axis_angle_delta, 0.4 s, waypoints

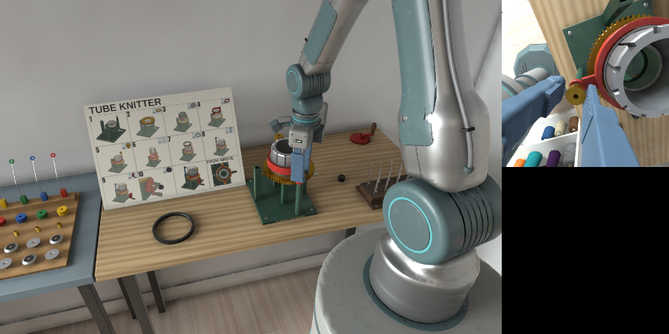R 387 167 152, 0 0 -100, 95 -32 0, 29. Base. Camera -370 258 727, 80 4 -60, 4 -100 -3

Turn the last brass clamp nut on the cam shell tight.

position: 0.1 0.0 0.4; rotation: 0.51 0.67 -0.54 0.3; gripper: 3.9
